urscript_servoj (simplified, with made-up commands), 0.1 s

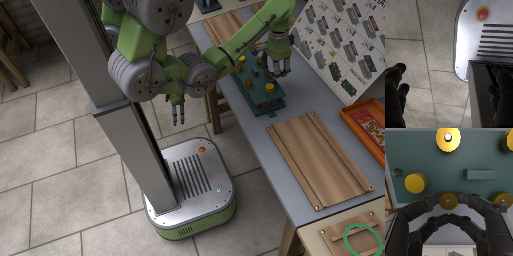R joints -17 -34 78 65 126 140 52, 410 -96 879, -1 0 -100, -2 100 0, 19, tips 18 -18 146, 18 17 146, -18 5 142, -18 -5 142. L joints -17 -27 -11 86 18 -75 129, 66 215 525, -24 12 -96, -2 -99 -12, 126, tips 18 74 147, 18 -74 147, -18 -74 147, -18 74 147. Torso joints 718. Base. Camera 21 -769 1601, 7 62 -78, 94 -30 -15
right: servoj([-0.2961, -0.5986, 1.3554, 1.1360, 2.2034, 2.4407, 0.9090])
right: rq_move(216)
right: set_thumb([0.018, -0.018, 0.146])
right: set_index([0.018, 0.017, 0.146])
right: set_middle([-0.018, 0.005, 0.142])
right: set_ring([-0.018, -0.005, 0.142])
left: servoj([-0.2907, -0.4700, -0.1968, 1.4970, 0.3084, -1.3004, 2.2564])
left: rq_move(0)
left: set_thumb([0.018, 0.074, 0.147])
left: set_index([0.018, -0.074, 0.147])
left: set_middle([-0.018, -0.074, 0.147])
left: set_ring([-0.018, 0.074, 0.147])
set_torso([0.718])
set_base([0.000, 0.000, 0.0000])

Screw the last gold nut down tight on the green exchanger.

right: servoj([-0.2827, -0.5921, 1.3337, 1.1742, 2.1713, 2.4710, 1.2558])
right: rq_move(246)
right: set_thumb([0.018, -0.004, 0.141])
right: set_index([0.018, -0.002, 0.138])
right: set_middle([-0.018, -0.003, 0.138])
right: set_ring([-0.018, 0.003, 0.138])
left: servoj([-0.2907, -0.4787, -0.1928, 1.5121, 0.3135, -1.3142, 2.2606])
set_torso([0.715])
set_base([0.000, 0.000, -0.0003])
